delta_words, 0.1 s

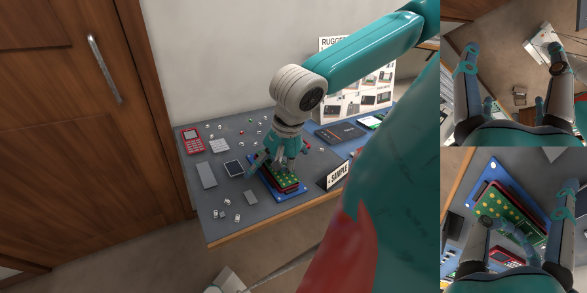R 151 327 278, 10 99 7, -36 -3 93, 1, tips 0 -7 111, 89 0 115, 0 7 112, -90 0 113. L -407 -36 42, 0 100 0, 71 0 71, 126, tips 0 73 123, 73 0 123, 0 -73 123, -73 0 123. Base. Head -45 43. Camera 1162, 0 68 73, 100 0 0

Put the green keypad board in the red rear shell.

R down 1 tipaway 0 close 1t500501499i504500497m500497498r500500500 L right 0 B500500500
